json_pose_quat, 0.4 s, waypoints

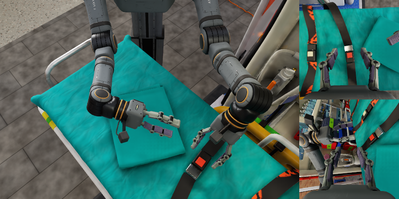R 674 110 1293, 21 94 -27, 16 -31 -94, 50. L 742 218 1262, 37 -36 -86, -71 -70 0, 69. Camera 941 65 1937, -49 -3 -87, -4 100 -1
{"right": {"position": [0.674, 0.110, 1.293], "rotation": [0.588, -0.797, -0.002, -0.136], "gripper": 0.050}, "left": {"position": [0.742, 0.218, 1.262], "rotation": [0.101, 0.889, -0.371, 0.248], "gripper": 0.069}}

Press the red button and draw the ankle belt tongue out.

{"right": {"position": [0.675, 0.111, 1.248]}, "left": {"position": [0.742, 0.219, 1.217], "rotation": [0.101, 0.889, -0.371, 0.249]}}
